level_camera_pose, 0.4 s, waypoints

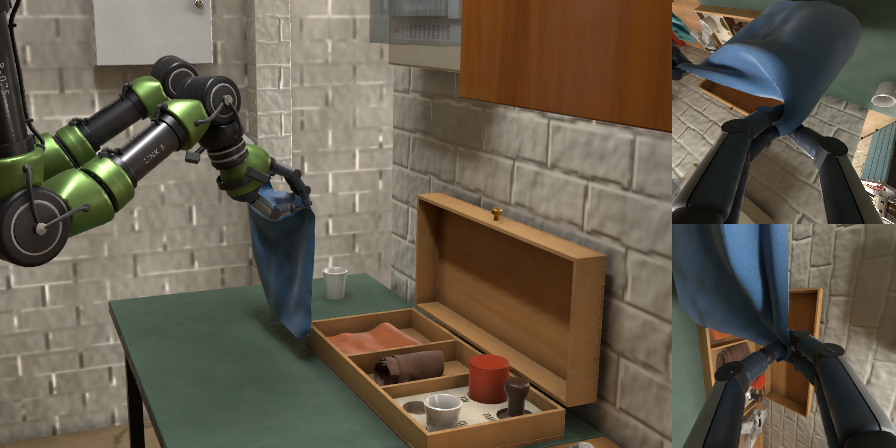R -61 287 1416, 70 49 52, 39 -87 29, 0, tips 0 -5 145, 12 2 148, -12 0 147. L -134 278 1615, 73 65 -23, -12 45 89, 0, tips 0 -1 144, 12 -3 148, -12 -3 147. Base. Camera 586, 0 23 97, 100 0 0
R485572604570549552539413529000t500500500i500500500m500500500 L466569654573565477488545589000t500500500i500500500m500500500 B500500500

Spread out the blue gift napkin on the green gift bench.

R485572603571547552538412528000t500524486i500480487m500481489 L467570654570567474509528596000t500480487i500520489m500518490 B501500500
